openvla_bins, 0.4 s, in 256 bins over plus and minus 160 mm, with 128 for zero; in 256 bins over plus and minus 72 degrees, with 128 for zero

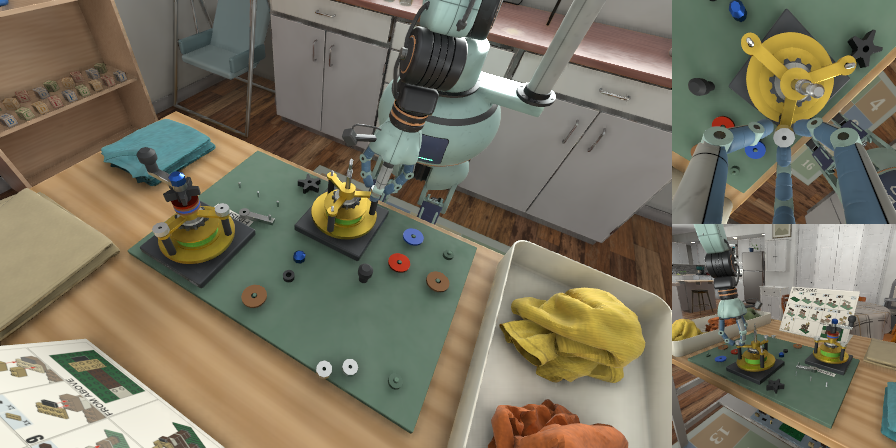R 83 -72 650, -21 65 73, 30 -67 68, 28, tips 0 -23 146, 18 11 146, -19 11 146. Base. Camera 553, 8 -66 -75

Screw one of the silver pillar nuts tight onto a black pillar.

128 129 129 125 142 143 36 128 131 128 125 126 127 131 126 128 128 128 128
